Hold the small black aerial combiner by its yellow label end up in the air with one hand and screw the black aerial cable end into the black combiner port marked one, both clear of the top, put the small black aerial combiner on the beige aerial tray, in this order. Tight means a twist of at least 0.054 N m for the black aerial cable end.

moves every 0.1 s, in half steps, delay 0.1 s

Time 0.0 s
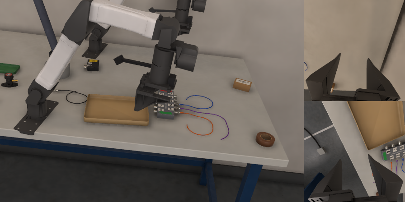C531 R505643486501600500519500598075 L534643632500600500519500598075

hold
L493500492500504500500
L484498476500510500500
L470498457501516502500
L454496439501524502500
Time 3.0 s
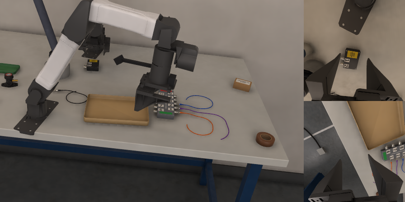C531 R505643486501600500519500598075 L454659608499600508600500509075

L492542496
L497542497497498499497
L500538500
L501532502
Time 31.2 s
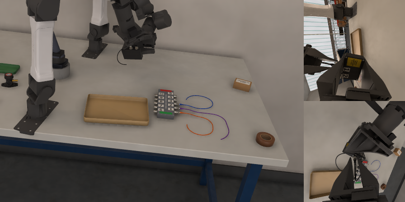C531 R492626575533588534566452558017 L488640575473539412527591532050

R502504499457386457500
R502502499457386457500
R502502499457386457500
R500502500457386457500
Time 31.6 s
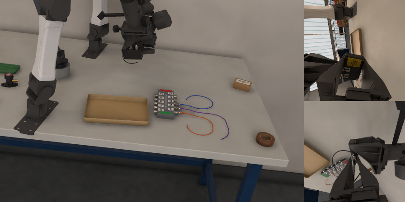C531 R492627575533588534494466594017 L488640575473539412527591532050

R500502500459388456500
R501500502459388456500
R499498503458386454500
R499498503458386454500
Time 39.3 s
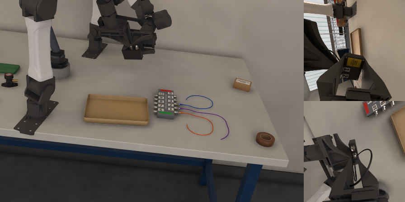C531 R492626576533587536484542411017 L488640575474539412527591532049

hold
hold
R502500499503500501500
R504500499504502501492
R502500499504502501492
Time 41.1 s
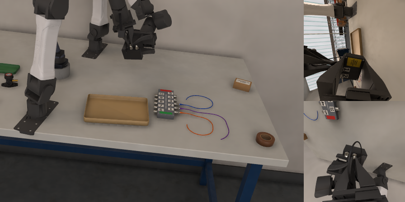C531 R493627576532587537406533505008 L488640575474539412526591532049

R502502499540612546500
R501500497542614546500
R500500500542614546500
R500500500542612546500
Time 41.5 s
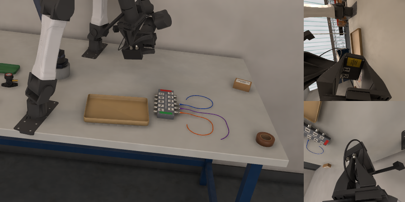C531 R493627575533587536431496572008 L488640575474539412526591532049

R502498499542612548500
R501498497544612547500
R500498500543614545500
R498498501542614546500
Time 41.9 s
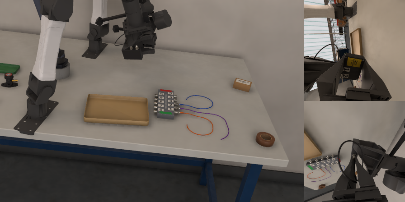C531 R493627575533587536502461592008 L488640575474539412526591532049

R500498500542612546500
R500498500543612545500
R498498501543612545500
R498498501540604542500
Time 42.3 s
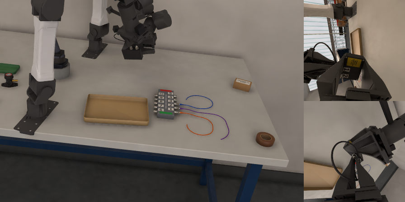C531 R492627575534587535572452550008 L488640575474539412527591532049

R500498500528572529500
hold
hold
hold
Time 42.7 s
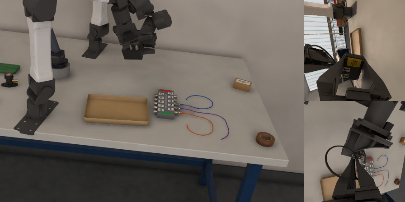C531 R492626575533587535589458520008 L488640575474539412527591532049

R502500499502502499509
hold
R500500500500500500500
hold
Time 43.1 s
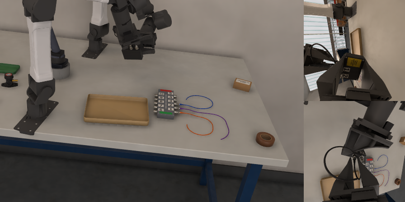C531 R493627575534587536589458519017 L488640575474539412527591532049

R500500500491478492500
R502504499476438476500
R501504502463406463500
R500504500457390457500
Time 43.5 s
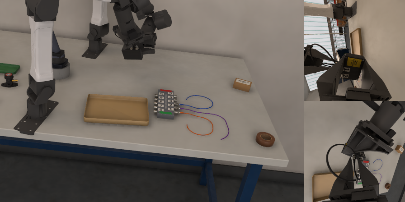C531 R493627575533587535571452551017 L488640575474539412527591532049

R502504499457388455500
R502504499457386455500
R500502500458388454500
R500502500458388454500
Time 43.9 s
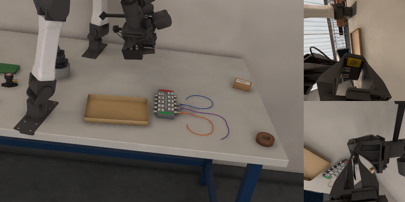C531 R493627575533587536501462592017 L488640575474539412527591532049

R500500500458388454500
R501500502458388454500
R501498502458388454500
R501498502458388454500
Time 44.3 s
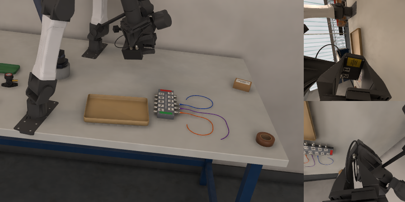C531 R493627575533587536431497572017 L488640575474539412527591532049

R501496502458388452500
R499498503458388452500
R499496503460388454500
R499496503460388454500
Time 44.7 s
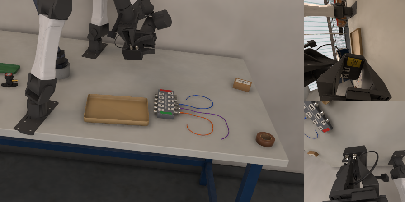C531 R493627576533587536406533504017 L488640575474539412527591532049

R498496501460386452500
R500496500460388452500
R500496500458388452500
R500498500458388452500
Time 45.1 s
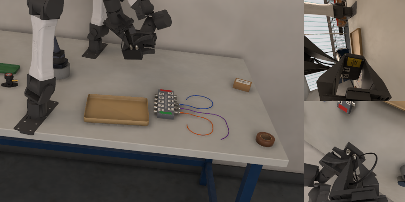C531 R492626576532587537444549434017 L488640575474539412527591532049

R498498501467410462500
R497498503483448478500
R501498502
hold
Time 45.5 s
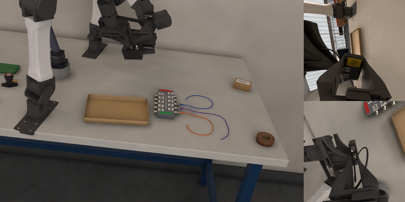C531 R492626576532587537484544412017 L488640575474539412527591532049

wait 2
R499500498499498498500
R499500498497498499492
R499500498497500499492
R499500498499500498493
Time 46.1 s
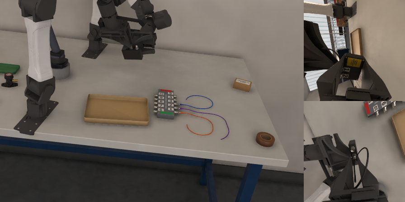C531 R492626576532587537485543411009 L488640575474539412527591532049

hold
R501500497498500501497
R501500497498502501500
R499500498501508502500
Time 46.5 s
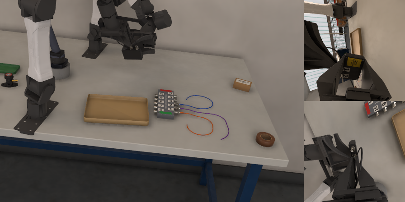C531 R492626576532587537485543411008 L488640575474539412526591532049

R501502497514542517500
R504504499527580533500
R504504499537606545500
R503504497540614546500
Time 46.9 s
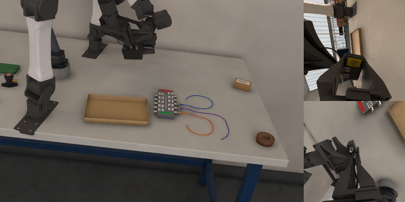C531 R492626576532587537452548427008 L488640575474539412526591532049

R501504497540614546500
R501504497540614546500
R501504497540614548500
R501504497540614548500
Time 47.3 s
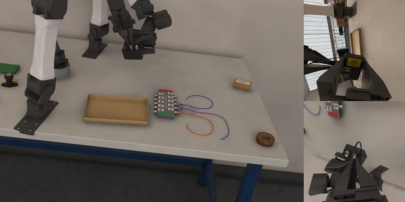C531 R493627576532587536407537495008 L488640575474539412526591532049

R499504498540614546500
R499502498540614546500
R499502496542614546500
R499500496542612546500
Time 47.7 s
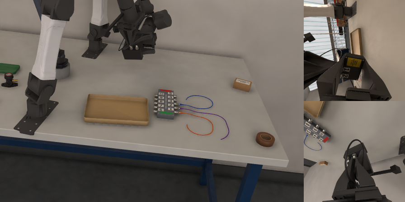C531 R493627575533587536425501566008 L488640575474539412527591532049

R499500498542612546500
R499500496542612548500
R499500496542612548500
R497500499542612546500
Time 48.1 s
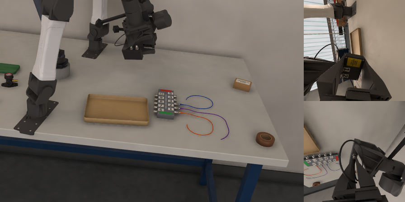C531 R493627575533587536493464593008 L488640575474539412527591532049

R497500499542612546500
R497500499542612546500
R497500499542612546500
R497498499538604542500
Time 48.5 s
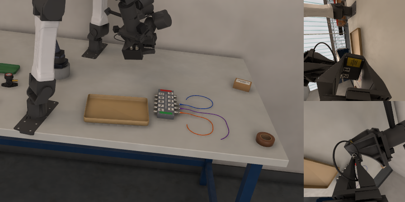C531 R493627575534587535565451558008 L488640575474539412527591532049

R499500498528572529500
hold
hold
hold
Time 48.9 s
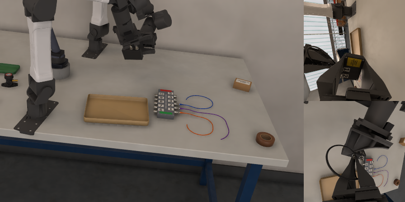C531 R492627575534587536589458519008 L488640575474539412527591532049

R499502498498500501509
hold
hold
hold
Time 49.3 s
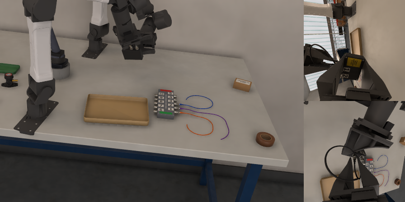C531 R492627575533587536589458520017 L488640575474539412527591532049

R502502499491478492500
R502504499476440476500
R500504500463406463500
R499506498457390457500
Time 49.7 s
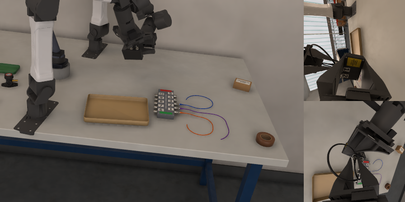C531 R493627575533587535571452552017 L488640575474539412527591532049

R501504497457388455500
R503504497457388455500
R502502499457386455500
R501502502458386454500
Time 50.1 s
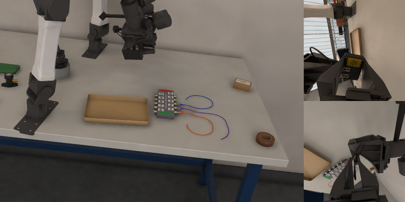C531 R493628575533588535501463593017 L488640575474539412527591532049

R501500502458388454500
R501498502459388456500
R500498500458388454500
R501498502458386454500
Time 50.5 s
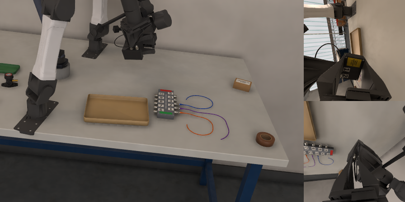C531 R493628575533587536431497572017 L488640575474539412527591532049

R501496502458388452500
R499496503460388452500
R499496503460388452500
R499496503458386454500
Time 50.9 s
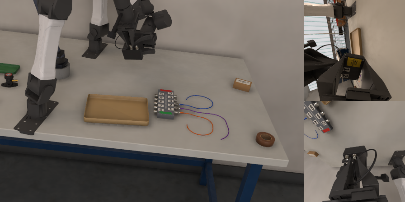C531 R493627576533587536406534504017 L488640575474539412527591532049

R499496503458388454500
R498496501458388452500
R500496500460388452500
R500496500460388452500
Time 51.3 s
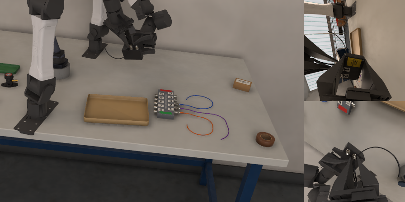C531 R493627575533587536444549433017 L488640575474539412527591532049

R499498503467408462500
R499500503481448479500
hold
hold
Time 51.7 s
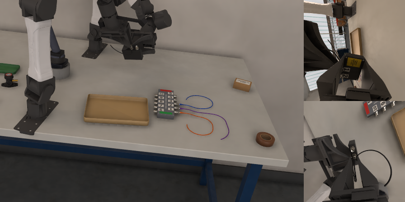C531 R492626576533587536484543411017 L488640575474539412527591532049

hold
hold
R500498500502500499500
R500498500503500501490
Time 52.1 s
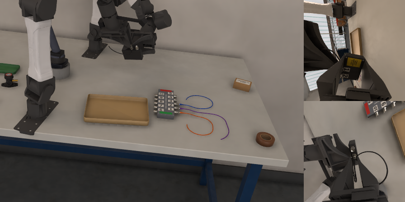C531 R492626576533587536484543411017 L488640575474539412527591532049

R500500500503500501500
hold
R500500500502500499497
R500500500503506503500
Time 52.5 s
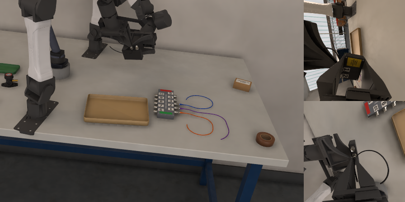C531 R492626576532587537484544412008 L488640575474539412527591533049

R500502500514540519500
R500502500527580533500
R500504500537606545500
R501504497540612548500
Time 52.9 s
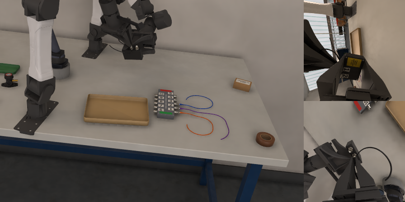C531 R493627576532587537443549434008 L488640575474539412526591533049

R502504499540612548500
R500502500540614548500
R499502498540614548500
R499502498540614548500
